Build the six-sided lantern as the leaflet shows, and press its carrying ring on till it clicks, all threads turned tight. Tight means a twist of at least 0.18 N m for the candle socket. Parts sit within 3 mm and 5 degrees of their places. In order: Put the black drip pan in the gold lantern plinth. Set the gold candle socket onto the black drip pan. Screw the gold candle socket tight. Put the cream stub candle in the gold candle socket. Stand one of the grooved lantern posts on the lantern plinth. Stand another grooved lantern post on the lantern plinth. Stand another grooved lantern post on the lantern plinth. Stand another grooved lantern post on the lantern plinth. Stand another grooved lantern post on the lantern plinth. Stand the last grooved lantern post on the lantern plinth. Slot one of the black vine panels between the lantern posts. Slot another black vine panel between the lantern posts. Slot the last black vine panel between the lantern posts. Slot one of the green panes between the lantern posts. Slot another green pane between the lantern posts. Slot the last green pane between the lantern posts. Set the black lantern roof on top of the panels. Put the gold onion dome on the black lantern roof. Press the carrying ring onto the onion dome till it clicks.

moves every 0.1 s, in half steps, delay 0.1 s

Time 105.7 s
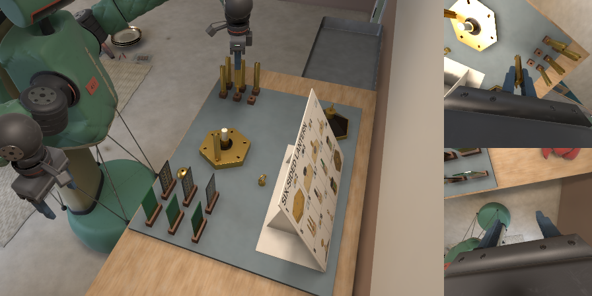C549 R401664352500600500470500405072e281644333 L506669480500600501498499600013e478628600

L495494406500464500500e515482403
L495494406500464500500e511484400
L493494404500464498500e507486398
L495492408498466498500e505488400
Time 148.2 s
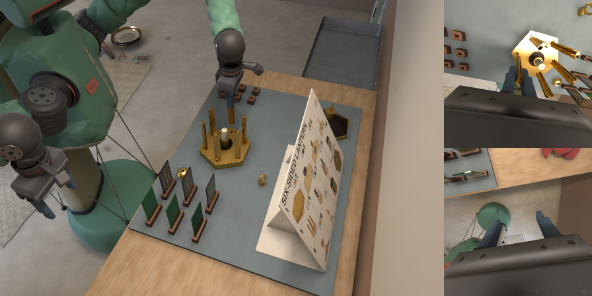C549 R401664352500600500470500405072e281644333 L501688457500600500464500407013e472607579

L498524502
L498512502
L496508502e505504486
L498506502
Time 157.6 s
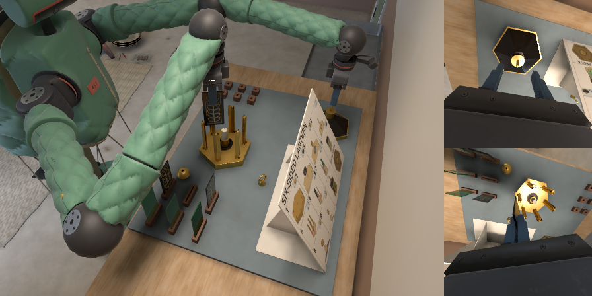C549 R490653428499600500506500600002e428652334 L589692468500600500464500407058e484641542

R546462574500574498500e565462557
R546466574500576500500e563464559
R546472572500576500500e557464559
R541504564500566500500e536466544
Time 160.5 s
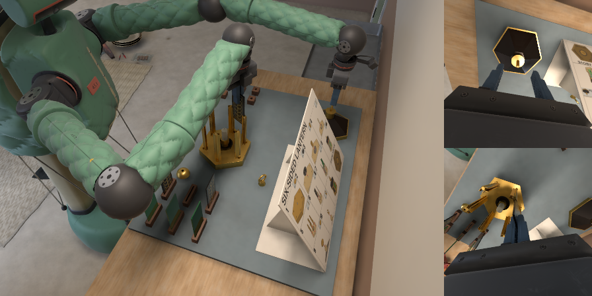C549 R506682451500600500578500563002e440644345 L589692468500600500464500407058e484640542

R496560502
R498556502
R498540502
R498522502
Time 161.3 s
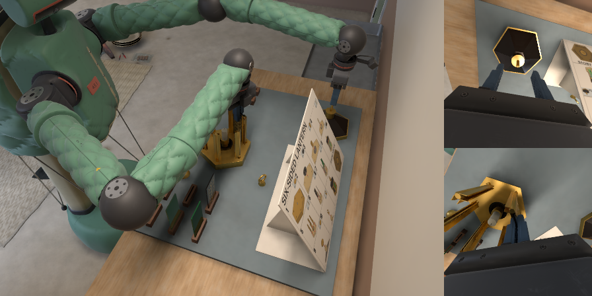C549 R506697451500600500578500563002e441651344 L589692468500600500464500407058e484640542

R498498502500500500519
hold
hold
hold
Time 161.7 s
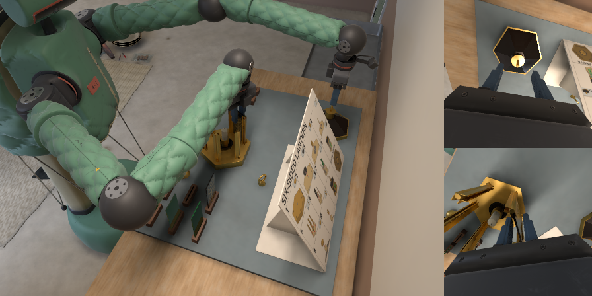C549 R506698451500600500578500563021e441651344 L589692468500600500464500407058e484640542

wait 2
R498476502
R498452502
R496426500500498500500e502474508
R494410494500492500500e496468506
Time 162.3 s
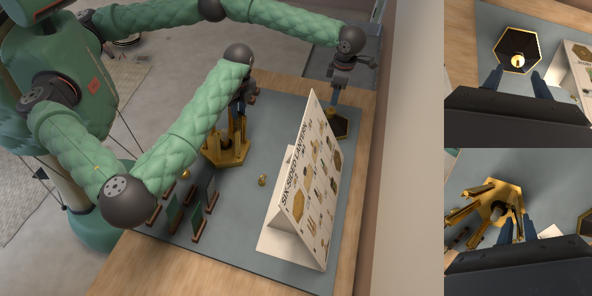C549 R506691451500600500578500563021e441649344 L589692468500600500464500407058e484640542

R489410475500474500500
R480422451500454500500
R473452433500438500500
R470480422500428500503
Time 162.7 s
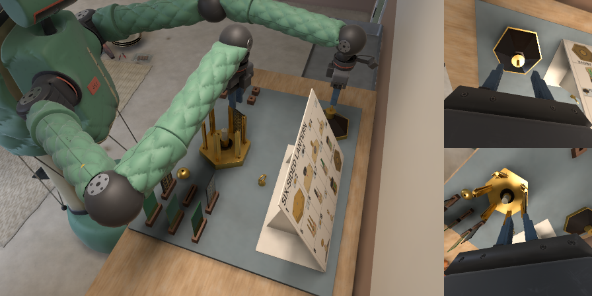C549 R503674441500600501554499584021e433644339 L589692468500600500464500407058e484641542

R470498422500424500500e448530455
R470500420498422500500
R470502422498424500500
R470504422500422500500
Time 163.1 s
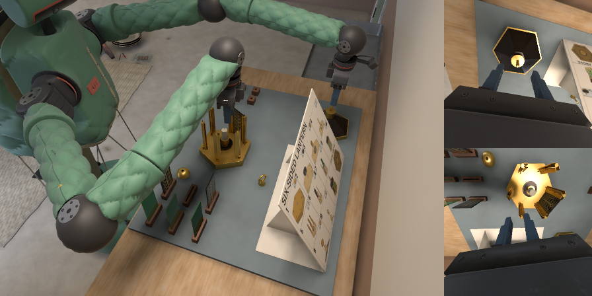C549 R497674424500600500500500600024e420650329 L589692468500600500464500407058e484640542

R470504420500424500500
R470502420500424500500e438526465
R470502422500424500500
R468504420498422500500
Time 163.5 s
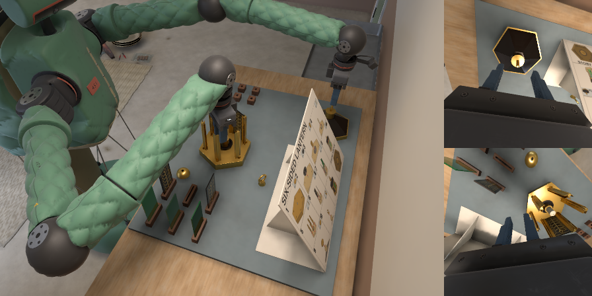C549 R491676406500600501445499584024e405656321 L589692468500600500464500407058e484641542

R470512424498424500500
R472524426500426500500 L496498504
R477544439500440500500
R482562457500458500500
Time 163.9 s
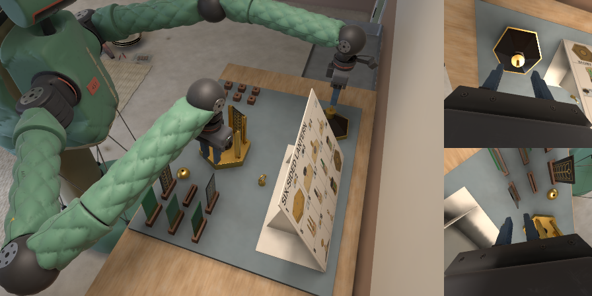C549 R485680391500600501413500549024e394661316 L589692468500600500464500407058e484641542

R489558479498478500500
R494544494498492500500
R500520502500498500500
hold
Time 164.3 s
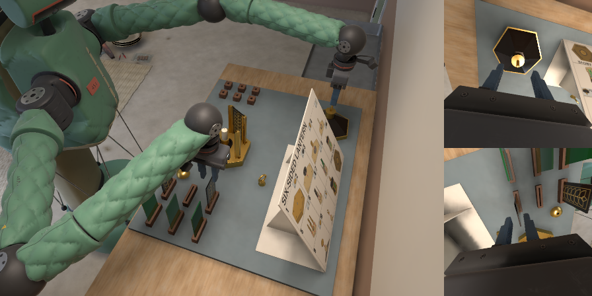C549 R484692387500600500407500536024e386667313 L589692468500600500464500407058e484641542

hold
hold
hold
R498512504500500500495
R498528504500500500494e500500500
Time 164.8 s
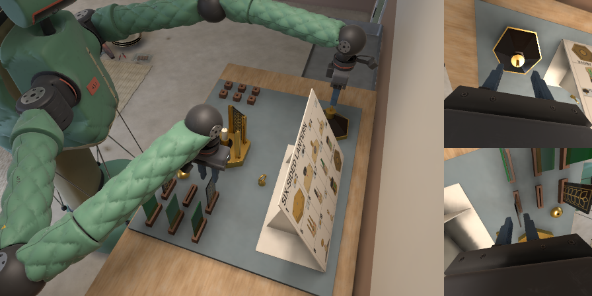C549 R484693387500600500407500536023e386667313 L589692468500600500464500407058e484641542

R498538504e500504500
R498538502
R496536502
R498526502
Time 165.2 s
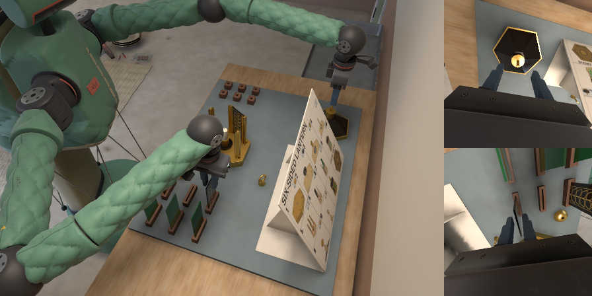C549 R484702387499600500407499536018e384668313 L589692468500600500464500407058e484641542

R498514504
R498502504
hold
R498496502500500500481
hold
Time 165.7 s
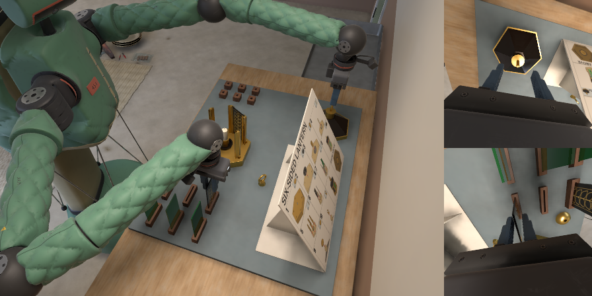C549 R484704387500600500407499536018e384669313 L589692468500600500464500407058e484641542

hold
hold
hold
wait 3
R498474502
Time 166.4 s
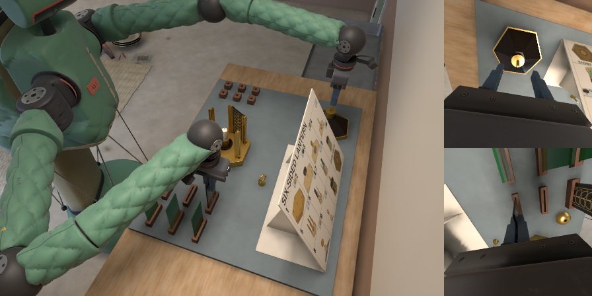C549 R484705387500600500407500536002e384669313 L589692468500600500464500407058e484641542

R498448502
R498416504
R498396506
R497390512e535472512
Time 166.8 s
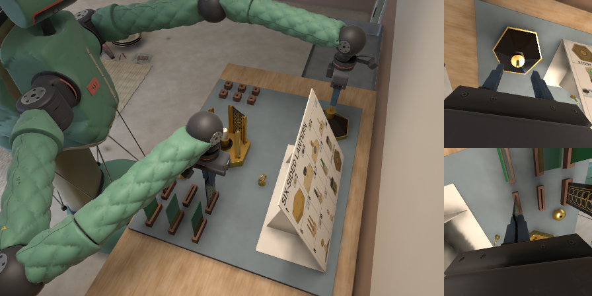C549 R484692387500600501407499536002e387666313 L589692468500600500464500407058e484641542

R497390524e541466514
R496400546e553468519
R495414566e561466523
R494430584
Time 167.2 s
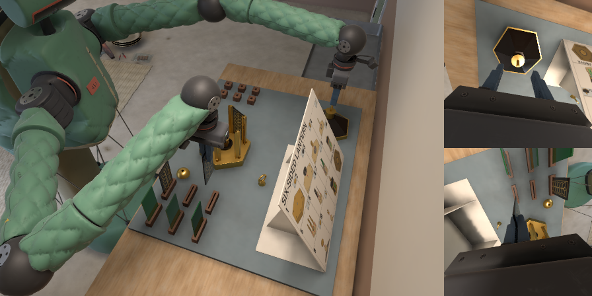C549 R483671394500600500407499536002e396658317 L589692468500600500464500407058e484641542

R493440596
R493448598
R493448598e570460540
R491448600500500498500e556438541
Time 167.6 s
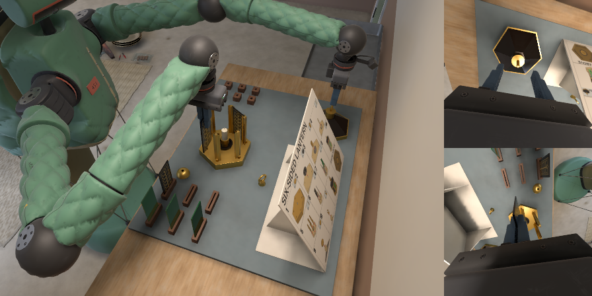C549 R482659414499600500407499536002e411649325 L589692468500600500464500407058e484641542

R491448600e554436545
R491450600e554436549
R493460598e550436551
R494492588e544458542
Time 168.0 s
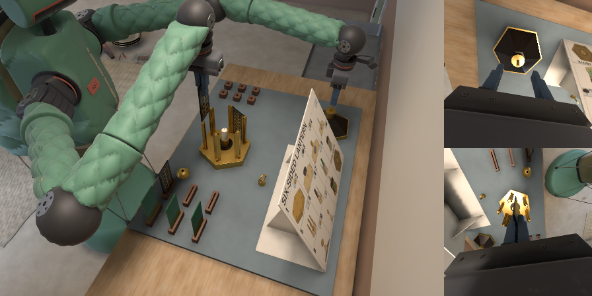C549 R481649435500600500407500536002e421633335 L589692468500600500464500407058e484640542

R494528570e539492528
R496546540e527514513
R495544516
R496524504
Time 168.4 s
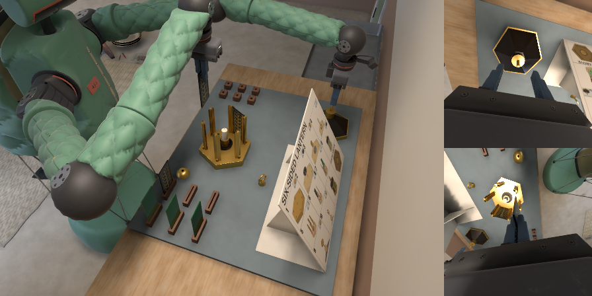C549 R480655447500600500407500536002e426632338 L589692468500600500464500407058e484641542

hold
R498496504
hold
hold
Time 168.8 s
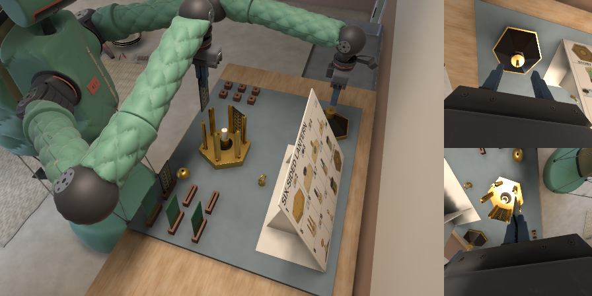C549 R480657447500600500407500536002e426633338 L589692468500600500464500407058e484640542

hold
hold
R498496500
hold
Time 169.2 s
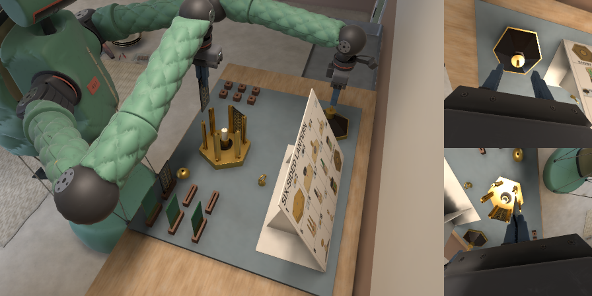C549 R480657447500600500407500536002e426633338 L589692468500600500464500407058e484640542

hold
hold
R498514504
R498532504
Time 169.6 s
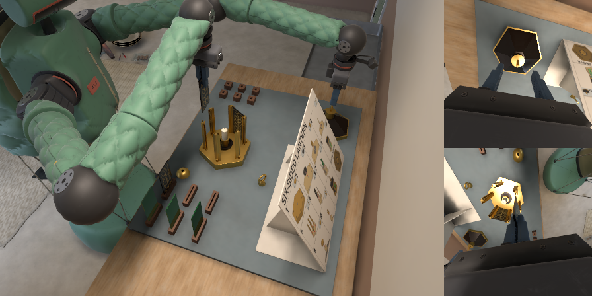C549 R480659447500600500407500536002e426634338 L589692468500600500464500407058e484640542

R498538504
R498528502
R496518502
R496510504
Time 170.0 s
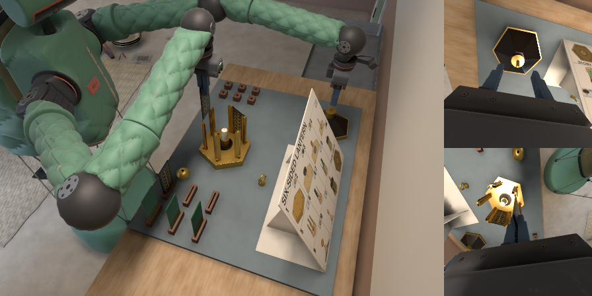C549 R480666447500600500407500536002e427637337 L589692468500600500464500407058e484640542

R498506504
R498506502
R498504502
hold
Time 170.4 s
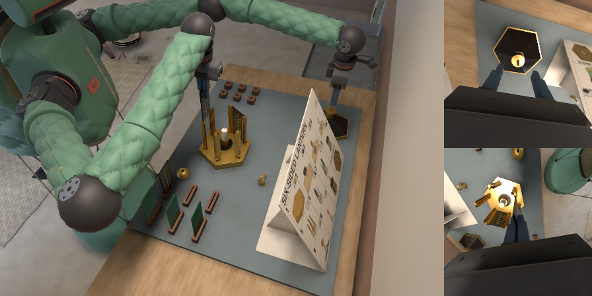C549 R480668447500600500407500536002e427638337 L589692468500600500464500407058e484640542

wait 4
R498494504
hold
hold
hold
R498516502e502512498
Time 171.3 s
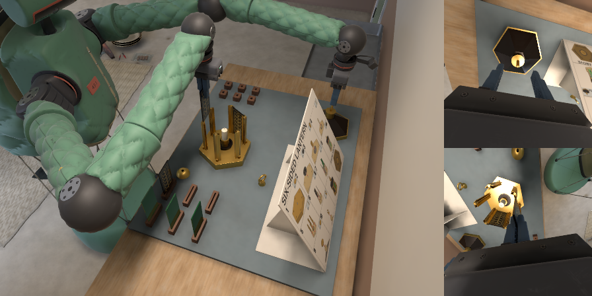C549 R480668447500600500407500536002e427638337 L589692468500600500464500407058e484640542

R498538502e502520496
R498556502e502526494
R498562504
R498564504
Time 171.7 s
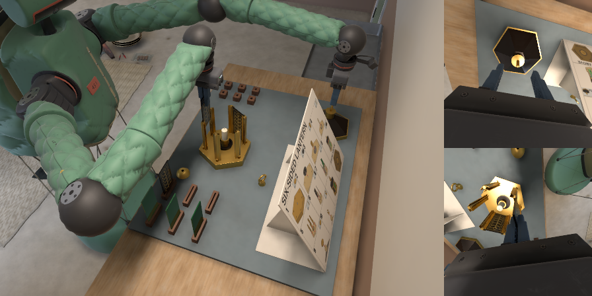C549 R480680447500600500407500536002e427642336 L589692468500600500464500407058e484641542

R498562502
R496560502
R496556502
R498542502
